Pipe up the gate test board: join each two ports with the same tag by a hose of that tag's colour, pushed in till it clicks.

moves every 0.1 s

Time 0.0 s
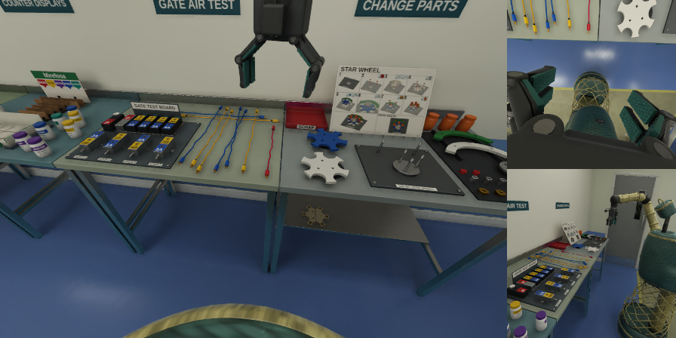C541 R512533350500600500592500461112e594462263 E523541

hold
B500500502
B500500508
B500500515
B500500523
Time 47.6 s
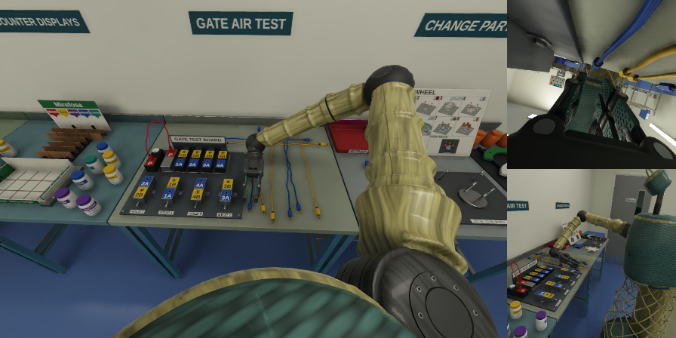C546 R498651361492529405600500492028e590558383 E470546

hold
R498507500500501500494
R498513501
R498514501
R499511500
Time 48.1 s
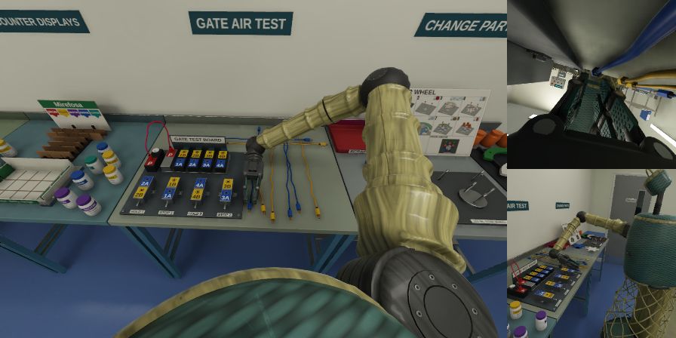C546 R497655362491529405600500491022e588560384 E470546

R499507499
R500503499
hold
R500500500500500500478
hold
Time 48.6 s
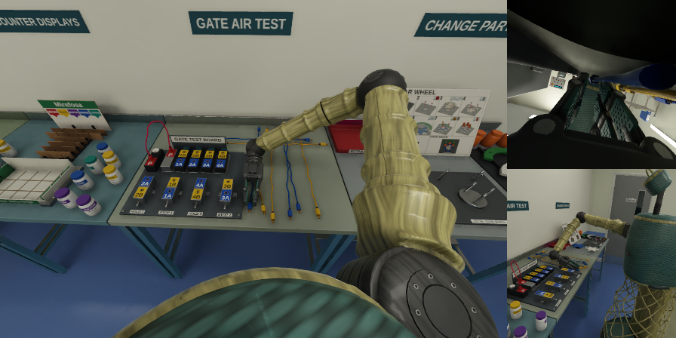C546 R498658362491529405600500491022e587561384 E470546

hold
hold
hold
hold
R495490498502499500500
R491479497505497500500
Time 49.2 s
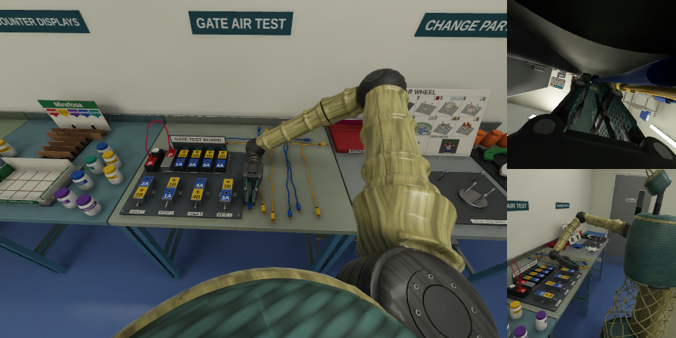C546 R497656361492530405600501491015e587560384 E470546

R487468496508495499500e497477498
R483462496510494499500e496471497
R480457498511494500500e491467497
R477455500512493500500e489464496
R475455502512492500500
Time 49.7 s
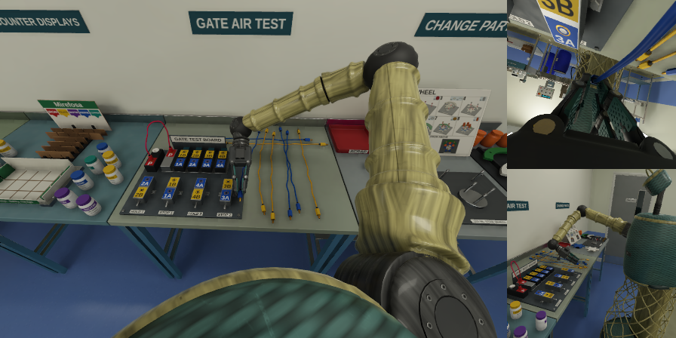C546 R487635361502548412600501503015e584543382 E470546

R474456506513492501500
R473459510514492501500
R471461514514492501500e474469496
R469465519514491502500
R469471524515491503500
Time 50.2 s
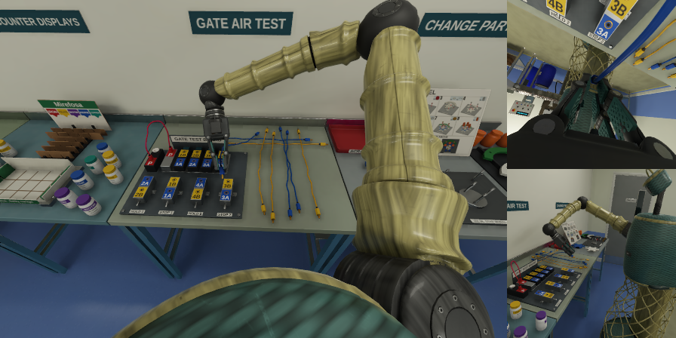C546 R474615367512567427599500517015e570524380 E470546

R469478527515491504500
R469484530515491504500e470483497
R470491533516491505500e472489498
R472499534516491505500e474491498
R474505533515491506500e476494499
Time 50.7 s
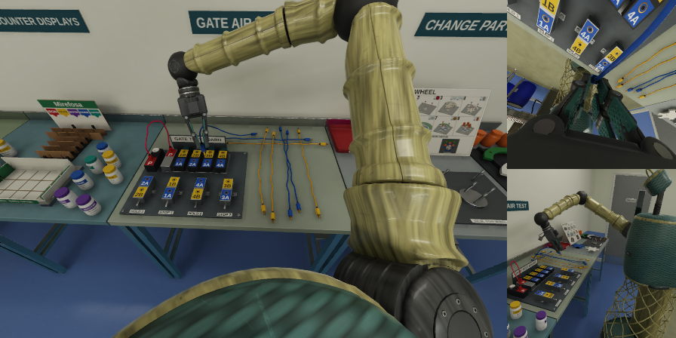C546 R455605385517587454593500536015e554515378 E470546

R475511531515491507500e480498500
R477517529515491507500e483501501
R479522526515491507500e486503502
R480526522514491508500e490505503
R481530518514490509500e494507503
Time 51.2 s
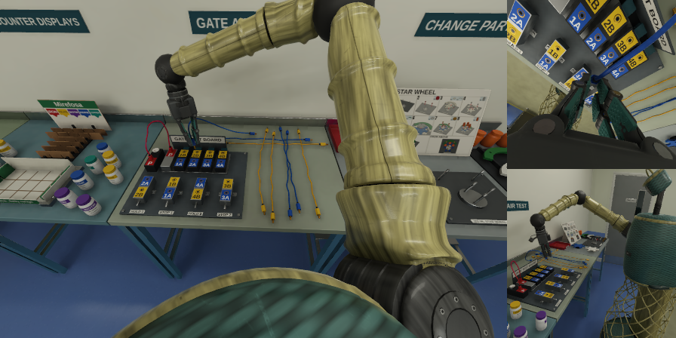C546 R444613399512597479587500550015e544516379 E470546

R483532515514490510500e496507503
R484533512514491510500e498508504
R484533508513491510500e498509504
R483533506512491510500e497509504
R481528504512491511500e497507503
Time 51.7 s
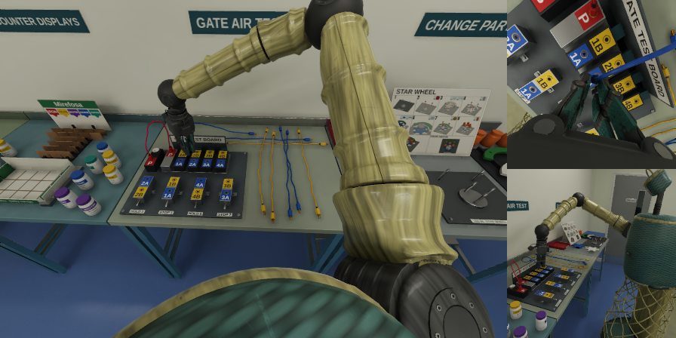C546 R434630406497600504576500565015e541520381 E470546

R480522502511491511500e497505502
R483516501509493509500e497505502
R487509501506495507500e498503501
R492504501503497505500
hold
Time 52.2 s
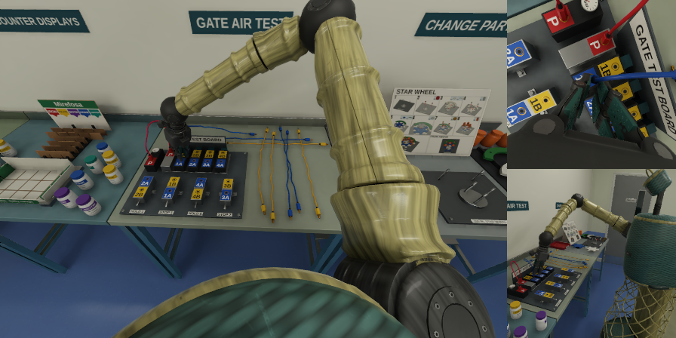C546 R424639407479596519567500574015e539522381 E470546

R501500499
hold
hold
hold
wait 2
R500500500501500500500
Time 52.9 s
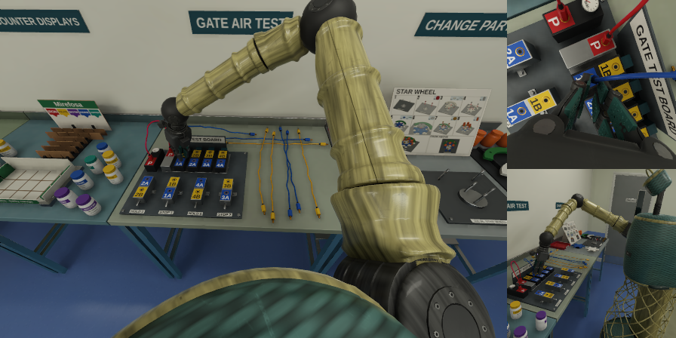C546 R425639407478596519567501574015e540522381 E470546

hold
hold
R498504498
R497508498
R498508499501500500500
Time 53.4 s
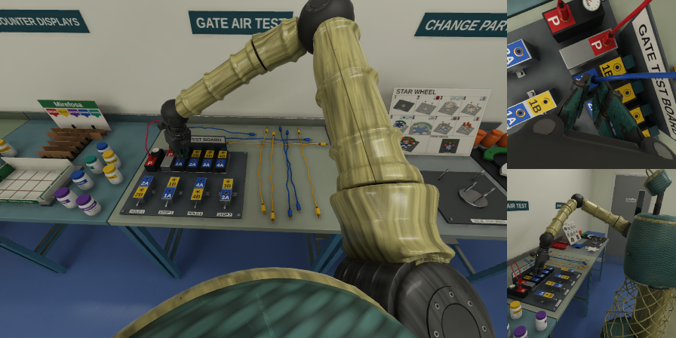C546 R424640407478596520567500574015e538523381 E470546

R500506500
R500505499
R500506499
R500508500
R500509500
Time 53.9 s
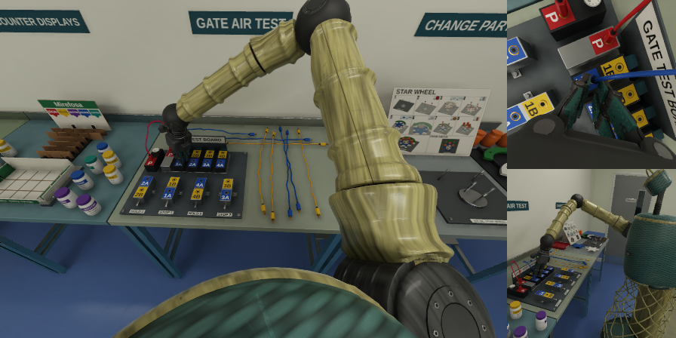C546 R424644407477595521567500575015e537523382 E470546

R500508500
hold
hold
hold
R500510500e499510504
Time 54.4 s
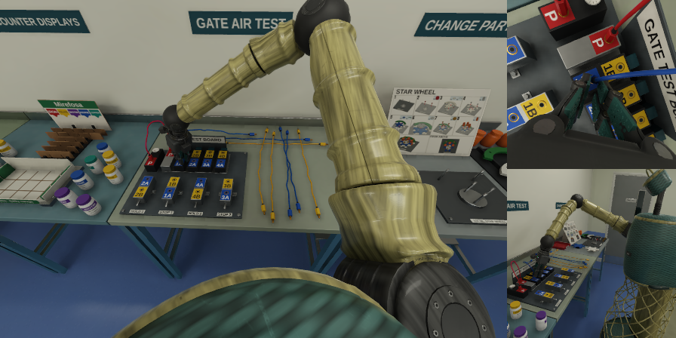C546 R424644407477595521567500574015e537523382 E470546

R500515500e498510504
R501519500
R501522500
R500521500
hold
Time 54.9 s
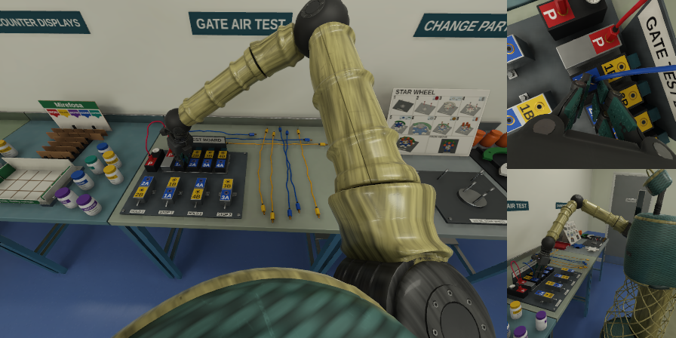C546 R423646407475594523567500574015e536525383 E470546

hold
hold
hold
R501510500
R501503500
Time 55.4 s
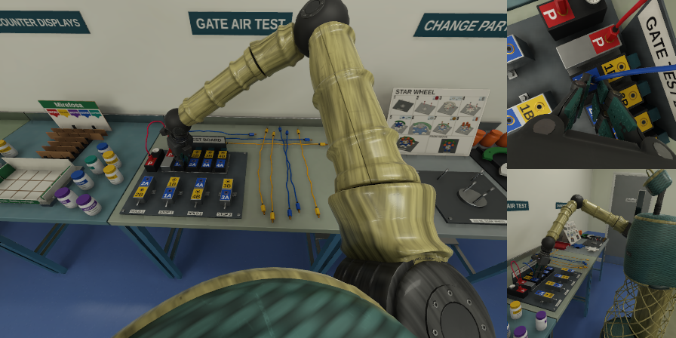C546 R424646407475594523567500574015e536524383 E470546

R501499500
R500497500
hold
R501497500
hold
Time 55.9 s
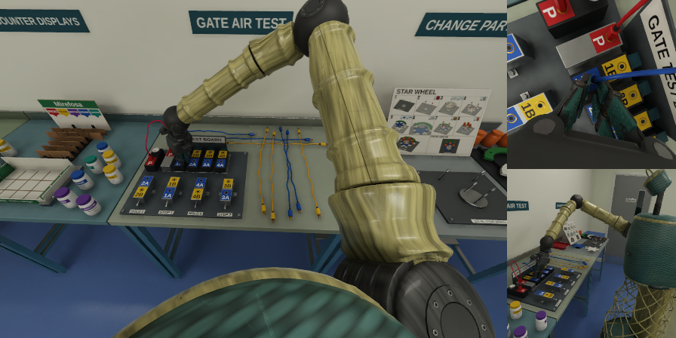C546 R424646407478595520566500575015e537524382 E470546

R500497499
R500498499500500500513e502501501
Re503502501
R501499500
hold
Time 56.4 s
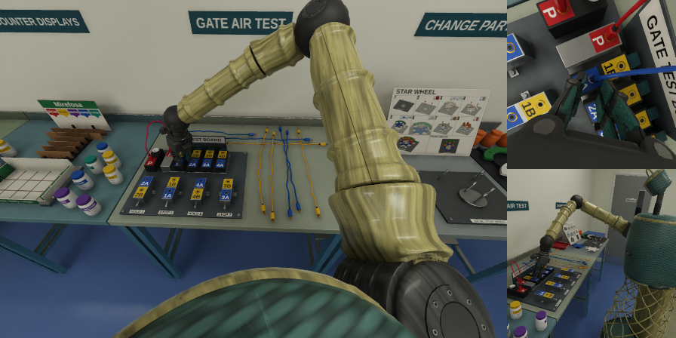C546 R424645407478595520566500575028e537525382 E470546

hold
R499497499
R500492499
R500484500499499498500
R501478502496496495500
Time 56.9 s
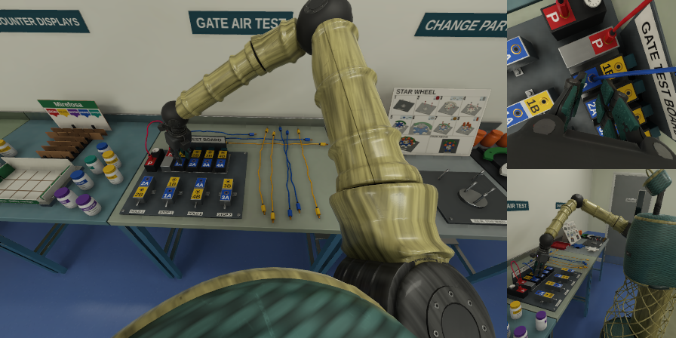C546 R424641407480596518565500576028e538523382 E470546

R504469505494494492500e507498500
R507462509493493491500e508498500
R513460515492491489500e505497499
R519463519491490487500e502498499
R523469523491491487500e499500500
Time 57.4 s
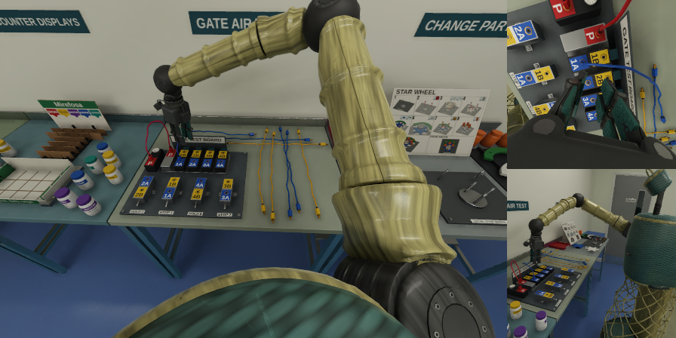C546 R430623413495600504554500584028e541521381 E470546

R527475526492491487500e496501500
R531481528493490486500e493501500
R533487530494490485500e491504501
R534493532494490485500e489506502
R535498532495491485500e487507502
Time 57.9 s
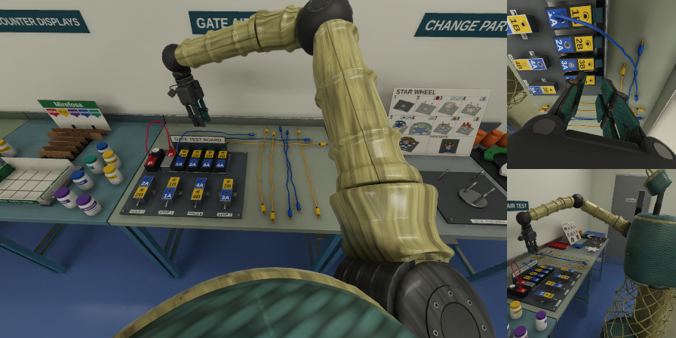C546 R447613429521597491538500593028e538523382 E470546

R536503532496491485500e486508502
R536506532496490485500e484511503
R536509533496490484500e483513503
R536513532497490484500e483516504
R536516531498490484500e483515503
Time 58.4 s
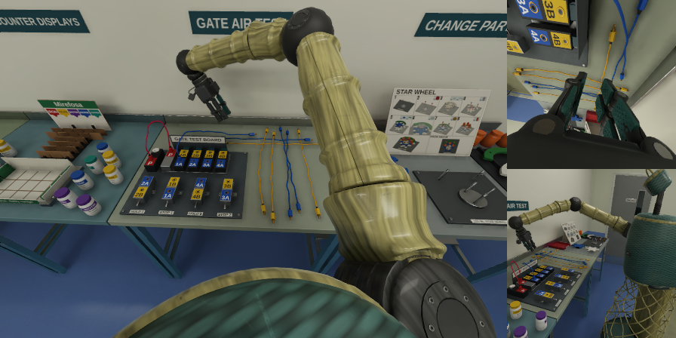C546 R468617448550586490519501598028e531530383 E470546

R535518530499490484500e482516503
R533521529500490484500e483520504
R531524528500490484500e483522504
R530527526500490483500e483524503
R528529524501489483500
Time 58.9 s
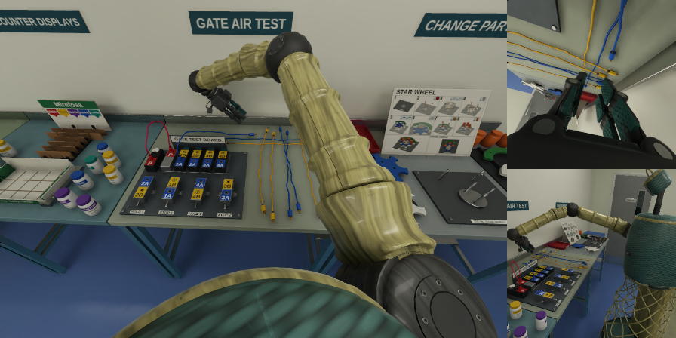C546 R486630463574567499501501600028e522541385 E470546

R524532521502489484500
R521533518502490484500
R515534513502490485500
R510532508502491487500e485526500
R505525504502493491500e489522501
